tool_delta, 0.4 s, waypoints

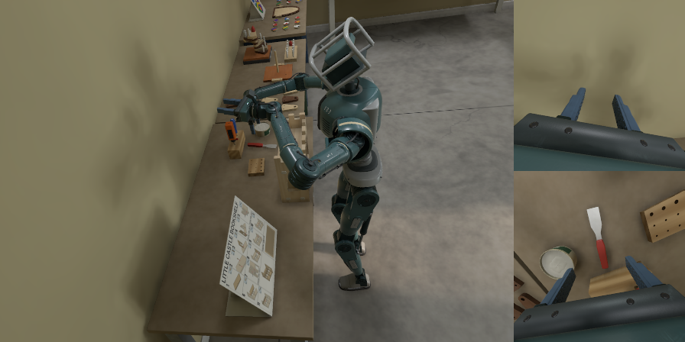R -222 1240 1694, -1 100 0, -28 0 -96, 91. L -262 744 1184, -94 -6 34, 35 0 94, 50. Base. Camera 1386, -12 68 72, 99 17 0

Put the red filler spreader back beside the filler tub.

R531494415500501499517 L500500500 B500500500
